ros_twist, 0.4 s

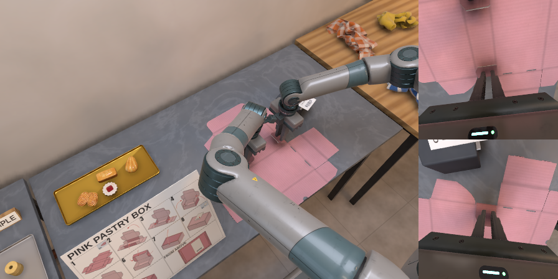R 674 -95 44, 0 -4 -100, -100 -1 0, 15. L 673 91 45, 0 5 -100, -100 -2 0, 15. Base. Camera 244 514 1057, 47 -30 -83, -56 -83 -2

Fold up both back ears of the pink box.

right_twist: {linear: {x: -0.001, y: 0.012, z: -0.040}, angular: {x: 0.00, y: 0.00, z: 0.00}}
right_gripper: {position: 0.015}
left_twist: {linear: {x: 0.001, y: -0.012, z: -0.038}, angular: {x: -0.01, y: 0.00, z: 0.00}}
left_gripper: {position: 0.015}
cmd_vel: {linear: {x: 0.000, y: 0.000}, angular: {z: 0.000}}
